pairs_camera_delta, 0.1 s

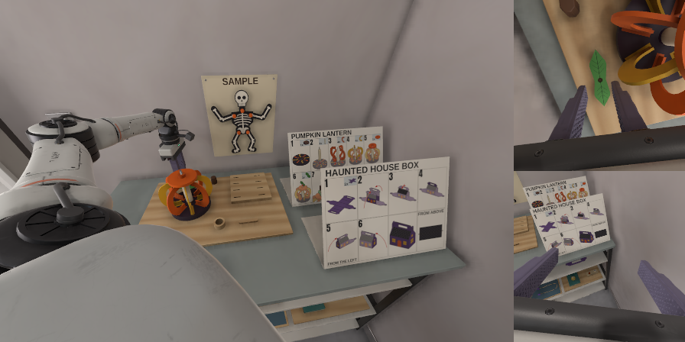R 416 128 -135, 20 -1 98, 94 28 -19, 128. L -331 21 759, -1 81 59, 0 59 -81, 39. Base. Head 47 36. Camera 537, 0 -81 -58

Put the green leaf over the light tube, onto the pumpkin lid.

R: position x=+0 y=+0 z=+0 | L: position x=+2 y=+23 z=+14 rotation rx=+0.0 ry=-0.1 rz=-0.7 | base forward=+0 left=+0 turn_left=+0.0
